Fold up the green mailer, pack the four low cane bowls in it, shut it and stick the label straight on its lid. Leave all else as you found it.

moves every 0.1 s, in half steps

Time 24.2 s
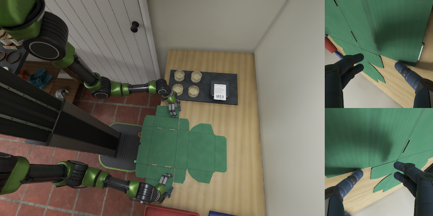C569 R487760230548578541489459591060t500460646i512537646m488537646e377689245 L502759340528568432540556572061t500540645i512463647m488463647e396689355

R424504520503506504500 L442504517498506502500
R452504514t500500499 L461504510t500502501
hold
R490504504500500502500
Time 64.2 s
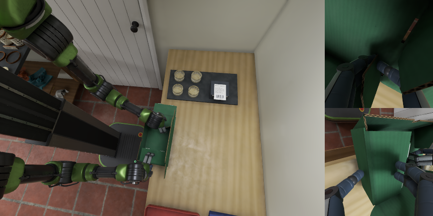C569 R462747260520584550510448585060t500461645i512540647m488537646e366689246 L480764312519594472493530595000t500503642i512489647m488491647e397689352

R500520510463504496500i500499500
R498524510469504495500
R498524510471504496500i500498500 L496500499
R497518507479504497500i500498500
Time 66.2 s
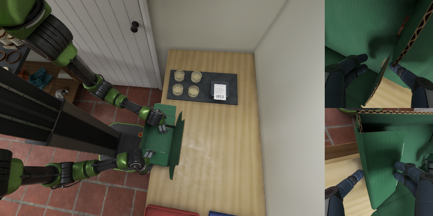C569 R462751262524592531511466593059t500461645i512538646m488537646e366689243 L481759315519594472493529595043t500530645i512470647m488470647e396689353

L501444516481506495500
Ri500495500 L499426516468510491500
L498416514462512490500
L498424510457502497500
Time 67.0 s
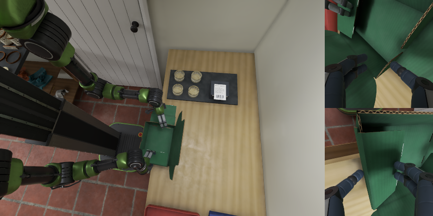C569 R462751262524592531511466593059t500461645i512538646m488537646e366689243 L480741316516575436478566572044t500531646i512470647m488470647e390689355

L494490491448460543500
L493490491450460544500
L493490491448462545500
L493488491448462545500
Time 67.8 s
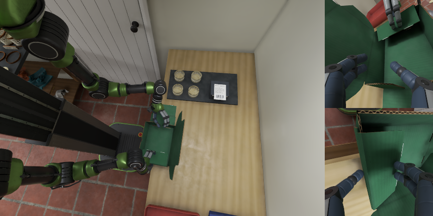C569 R462751262524592531511466593059t500461645i512537646m488537646e366689243 L478738312524538411423563507044t500531646i512470647m488470647e394689355

L497510492448462545500
Ri500496501 L499516494448460543500
L499518494450460542500
L499520494450460542500
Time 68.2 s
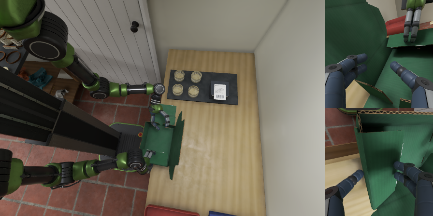C569 R462751262524592531511466593059t500461645i512537647m488537646e366689243 L479740311537519409412538472044t500531646i512470647m488470647e395689355

Ri500497500 L499520492450460542500
L499520494457472535500
L497520496469490521500
L495520497483510507500
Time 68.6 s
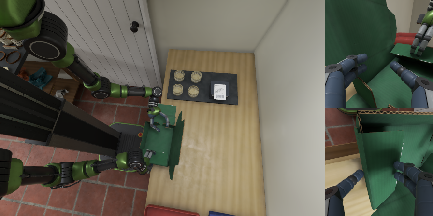C569 R462751262524592531511466593059t500461645i512537647m488537646e366689243 L479743310547506412412513454044t500531646i512470647m488470647e397689355

Ri500498499 L495520497490520500500
L493516497493520497500
L496510499
hold
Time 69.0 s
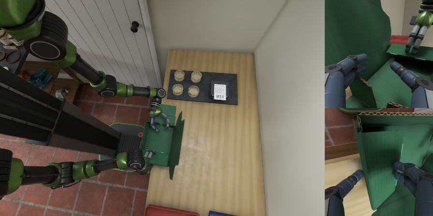C569 R462751262524592531511466593059t500461645i512537646m488537646e366689243 L479745310539502408408513462044t500531646i512470647m488470647e406688357

hold
Lt500501500
R498502498
Ri500499500
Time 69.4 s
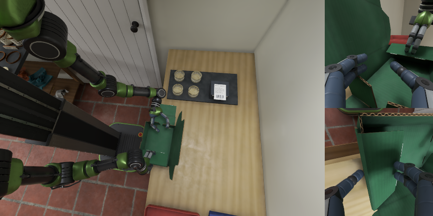C569 R462751261524592531511466593059t500461645i512537646m488537646e366689243 L479745310538503408408513462045t500531646i512470647m488469647e406688357

Lt500496500i500504500m500504500
L496508499498502500500t500488500i500512500m500512500
R498500500 L495512497498504498500t500488500i500512500m500512500
L495514495t500488500i500512500m500513500
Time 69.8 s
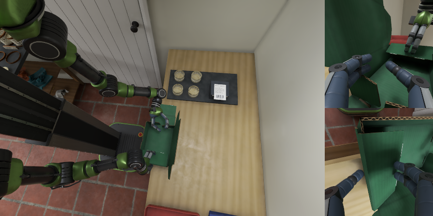C569 R462751261524592530511466593059t500461645i512537646m488537646e366689243 L479746309537502407408513464024t500520646i512480647m488479647e408688357

L497512494t500499500i500501500m500502500
L497512494t500489496i500509497m500509497
L497512494t500479490i500517493m500517493
L499514494t500473486i500523491m500521491
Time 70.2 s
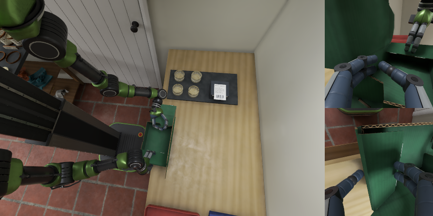C569 R462751261524592530511466593059t500461645i512537646m488537646e366689243 L479747308536502407408513464000t500503639i512493643m488492643e410688357

Ri500500501
L497510496t500490495i500511496m500511496
Lt500494498i500508497m500508497
Lt500496499i500506498m500506498
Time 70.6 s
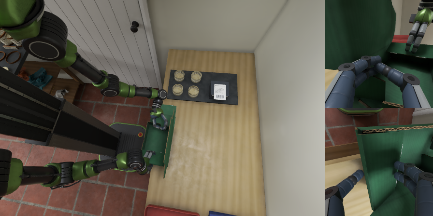C569 R462751261524592530511466593059t500461645i512538647m488537646e366689243 L479747308536502407408514464000t500500639i512496643m488495643e411688357

Lt500499500i500504499m500504499
Lt500501502i500501500m500502500
Ri500499499 Lt500504503i500499501m500500501
R498506498494500501500t500505500m500495500 Lt500506504i500497502m500498502
R493518497484502502500 Lt500507503i500497501
R489528494474504504500t500505500i500499500 Lt500507503i500497501m500497501
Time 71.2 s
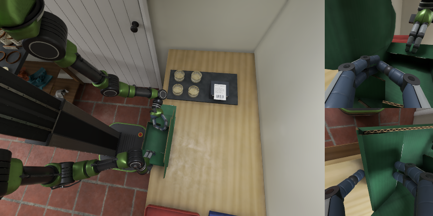C569 R461752261524593528512469594055t500464645i512539646m488534646e367689243 L479747308536502407408514464000t500505643i512493645m488493645e411688357

R489534492470506505500t500499500i500499500m500495500 Lt500505502i500497501m500497501
R488534488472506504500t500501500m500499500 L496508499498500502500t500504501
R488534486476504504500t500506499i500495500m500496500 Lt500503501i500498501m500497501
R487532482478504503500
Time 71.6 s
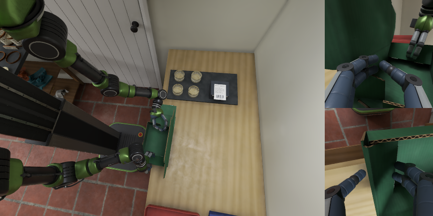C569 R459758259522597512515484598051t500467645i512537646m488533646e369689243 L479747308536502407408513464002t500510644i512490646m488492645e411688357

R486530478482504503500t500506499i500495500m500496500 Lm500497501
R489522480486502502500t500504500i500495500m500495500 Li500499500
R492510487t500504499i500495499m500494499 Lt500502500
R497500496t500505499i500495499m500493499 Lm500497501
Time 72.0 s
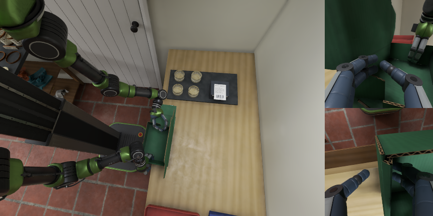C569 R458762256521598504517493598041t500473644i512532646m488530646e369689243 L479747308536502407408513464003t500511645i512489646m488492645e411688357

R498494502t500505499i500494499m500492499 Li500499500
R501492504t500505499i500494499m500491499
R501490506t500505499i500493499m500490498
R501488506t500506499i500493499m500490498
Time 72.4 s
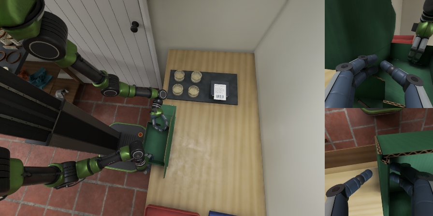C569 R457761256520598503517493598033t500479643i512529646m488528646e370689243 L479747308536502407408513464004t500512645i512489646m488492645e411688357

R501488506t500506499i500492499m500490498 Lt500499500i500501500m500498501
R501490504t500506499i500492499m500490498
Rt500506499i500492499m500489498
Rt500506498i500492498m500489497
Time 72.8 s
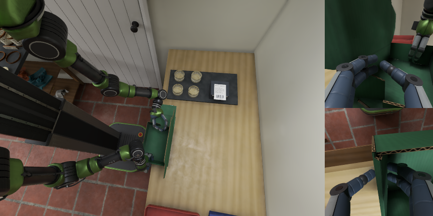C569 R458760257520598503516493598018t500486642i512523645m488521646e370689243 L479747308536502407408513464003t500510644i512489646m488492645e411688357

Rt500506498i500491498m500488497 Lt500501501
Rt500507498i500491498m500488497 Lm500497501
Rt500507498i500491498m500488497 Li500499500
Rt500509497i500490497m500487496 Lt500501500
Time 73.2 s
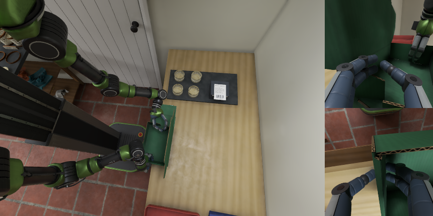C569 R458760257520598503516493598014t500488642i512520645m488519646e370689243 L479747308536502407408513464003t500511645i512489646m488492645e411688357

R500496498t500510497i500489497m500486496
R500492498t500510496i500489497m500485495
R500490498t500511495i500488496m500484494 Lt500501500
Rt500512495i500487496m500483494
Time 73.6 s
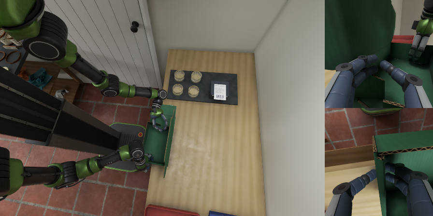C569 R458759257520598503517493598011t500490642i512519646m488518646e370689243 L479747308536502407408513464004t500511645i512489646m488491646e411688357

Rt500513494i500486495m500482493
Rt500513494i500486495
Rt500514494i500485495m500481493
hold
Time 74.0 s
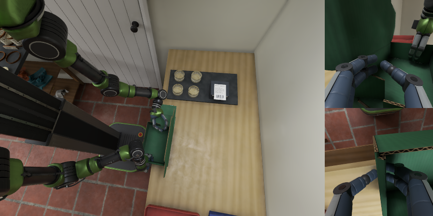C569 R458759257520598503517493598010t500491642i512518646m488517646e370689243 L479747308536501407408513464005t500511645i512489646m488491646e411688357

Rt500515493i500484494m500480492
R500496498t500516492i500483493m500479491
R500492498t500517492i500482493m500478491
R500490498t500518491m500477490
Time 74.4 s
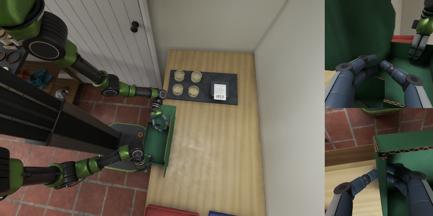C569 R457758257520598503517493598008t500491642i512517646m488517647e370689243 L479747308536501407408513464005t500511645i512489646m488491646e411688357

Ri500481492
Rt500518490m500476489
hold
R500498498
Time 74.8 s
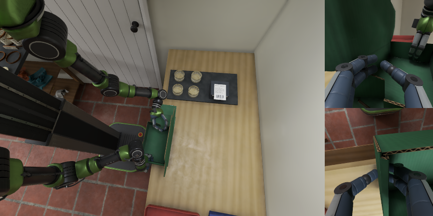C569 R458757257520598503516493598007t500492642i512517646m488517647e369689243 L479747308536501407408513464005t500512645i512489646m488491646e411688357

hold
hold
R500494498
R499492496
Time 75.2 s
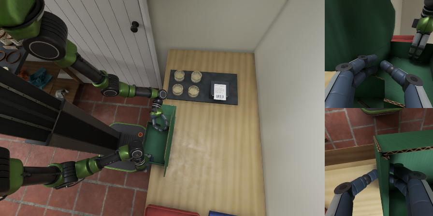C569 R458757257520598503516493598007t500492641i512517646m488516647e369689243 L479747308536501407408513464005t500512645i512489646m488491646e411688357

R499492496
R499494496t500516492i500481492
hold
R499496496500502500500
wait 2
